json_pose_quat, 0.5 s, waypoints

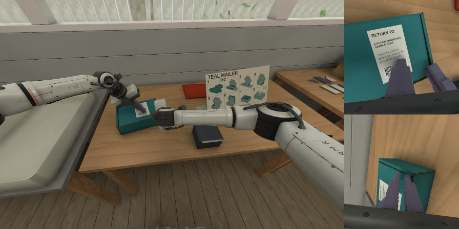R 611 78 895, 75 24 -62, -59 -18 -79, 10. L 624 164 895, 27 -38 -89, 20 -88 44, 0. Base. Head 0 46. Camera 147 -1 1348, 70 0 -72, 0 -100 0
{"right": {"position": [0.611, 0.078, 0.895], "rotation": [0.352, -0.725, 0.533, -0.258], "gripper": 0.010}, "left": {"position": [0.624, 0.164, 0.895], "rotation": [0.212, 0.962, 0.129, 0.111], "gripper": 0.000}, "base": [0.000, 0.000, 0.000], "head": [-0.001, 0.802]}

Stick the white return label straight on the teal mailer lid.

{"right": {"position": [0.612, 0.077, 0.878], "rotation": [0.342, -0.728, 0.539, -0.251], "gripper": 0.012}, "left": {"position": [0.610, 0.160, 0.888], "rotation": [0.212, 0.964, 0.128, 0.100]}, "head": [-0.003, 0.802]}
